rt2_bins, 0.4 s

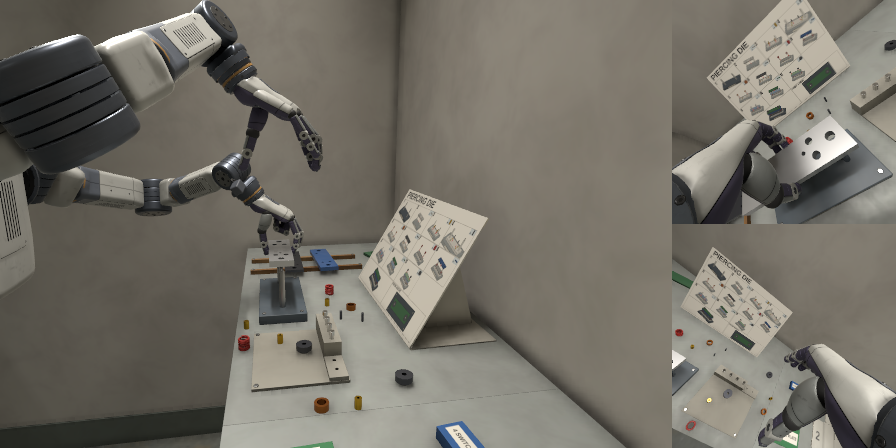R 579 -11 1156, 0 0 -100, 100 0 0, 96, tips 15 -12 123, 21 106 124, 4 106 125, -13 107 122, -28 104 102. L 587 287 923, 2 0 -100, -100 1 -2, 50, tips 15 -14 125, 23 -79 125, 6 -79 126, -10 -43 56, -22 -42 51. Base. Camera 555 -724 1209, 16 96 -22, 99 -17 0

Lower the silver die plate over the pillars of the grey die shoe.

0 128 128 128 128 128 128 0 128 128 128 128 128 128 128 128 128 128 128 128 128 128 128 128 128 120 128 128 128 162 128 128 128 128 128 128 128 128 128 128 128 128 128 128 128 128 128 128
